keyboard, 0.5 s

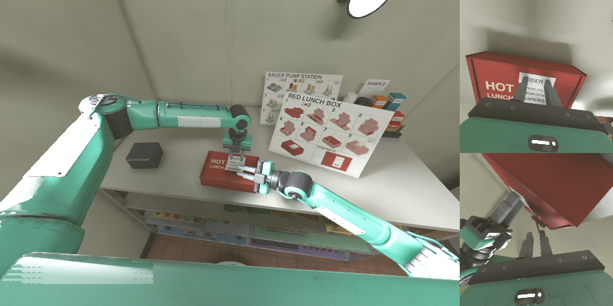R 43 484 350, -82 29 49, -11 76 -64, 14. L 30 516 446, 0 100 0, 98 0 -18, 35. Base. Head 3 47. Camera 600, 0 74 68, 100 0 0

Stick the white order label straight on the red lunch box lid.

R> d60 r16 s25 L> r14 s6
